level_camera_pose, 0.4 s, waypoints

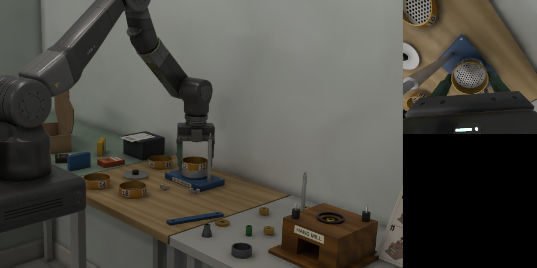R -4 595 1929, 0 100 0, 100 0 8, 83. Base. Camera 658, 1 25 97, 100 -3 0
R499649732500600500600500508083 B500500500

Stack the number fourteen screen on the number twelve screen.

R499647732499600500600501508099
